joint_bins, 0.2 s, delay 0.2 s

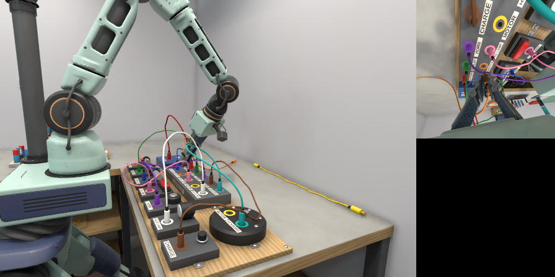R joints 12 22 6 121 29 62 -145, 352 93 99, -29 49 -82, -87 -50 1, 11. Torso joints 303. Base. Camera 86 -690 309, 40 90 -17, 92 -40 1

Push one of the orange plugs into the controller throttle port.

128 128 128 128 128 127 128 0 128 128 128 128
